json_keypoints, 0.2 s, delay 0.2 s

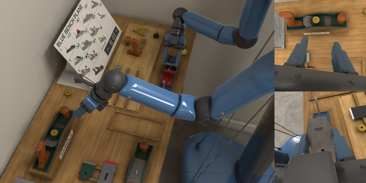R 369 -209 109, 18 82 -54, 98 -22 0, 50. L 695 162 253, 57 -5 -82, -38 -90 -21, 50. Base. Camera 455 839 1269, 4 -60 -80, -100 -6 0
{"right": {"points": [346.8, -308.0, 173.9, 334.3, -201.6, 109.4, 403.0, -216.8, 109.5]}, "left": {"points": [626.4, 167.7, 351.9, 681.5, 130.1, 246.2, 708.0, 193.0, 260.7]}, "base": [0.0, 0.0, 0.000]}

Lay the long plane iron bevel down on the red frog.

{"right": {"points": [347.3, -303.4, 169.2, 338.7, -197.6, 104.7, 401.4, -212.0, 104.7]}, "left": {"points": [626.4, 167.6, 351.9, 681.5, 130.0, 246.2, 708.1, 192.9, 260.7]}, "base": [-0.1, 0.0, 0.000]}
